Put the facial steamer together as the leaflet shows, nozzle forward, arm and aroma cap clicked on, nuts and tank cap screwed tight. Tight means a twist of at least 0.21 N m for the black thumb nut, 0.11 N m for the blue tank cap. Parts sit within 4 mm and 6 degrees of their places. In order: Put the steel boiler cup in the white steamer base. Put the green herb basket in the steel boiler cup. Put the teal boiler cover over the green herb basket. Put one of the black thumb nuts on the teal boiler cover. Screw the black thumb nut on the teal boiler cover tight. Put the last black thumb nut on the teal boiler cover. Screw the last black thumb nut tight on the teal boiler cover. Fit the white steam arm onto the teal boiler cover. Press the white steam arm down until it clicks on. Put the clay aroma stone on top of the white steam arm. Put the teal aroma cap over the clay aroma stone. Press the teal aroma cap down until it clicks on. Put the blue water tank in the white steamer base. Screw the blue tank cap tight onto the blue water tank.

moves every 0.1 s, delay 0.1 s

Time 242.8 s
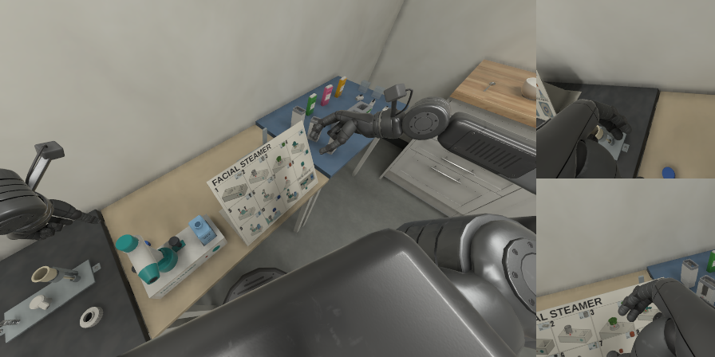C554 R536586344431571483476500597044t515517625i524576626m507576625r490540566l479539559e632558274 L389608292506599516600494500055t515488625i524418626m507418625r490460566l479461560e368545223 E477554

L499557505494477500500
L499555505495477500500
L499556504494477500500e512525538
L499557503494477500500
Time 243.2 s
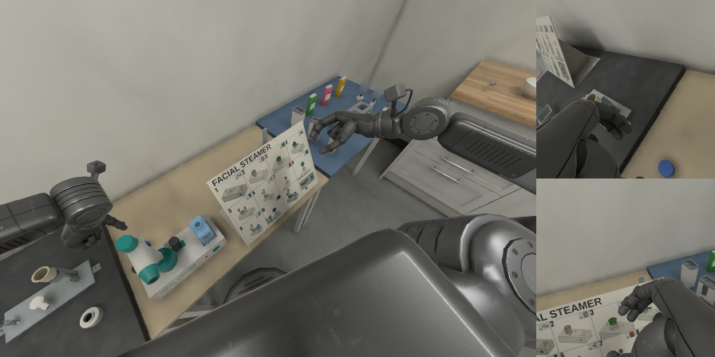C554 R536586344431571483476500597044t515517625i524576626m507576625r490540566l479539559e632558274 L388628293502599510596495529055t515488625i524418626m507418625r490460566l479461560e370553235 E477554

L498554504495478500500
L499551504495479500500
L499541503496483500500
L499529501497488500500
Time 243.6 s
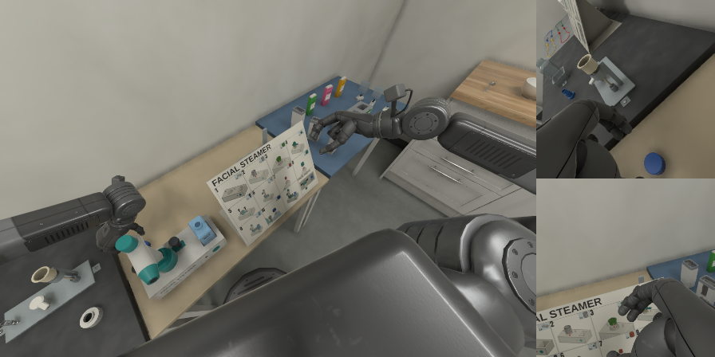C554 R536586344431571483476500597044t515517625i524576626m507576625r490540566l479539559e632558273 L388650294500600502582498558055t515488625i524418626m507418625r490460566l479461560e376565248 E477554

L499514500499494500500
L499504500
L499500500
hold
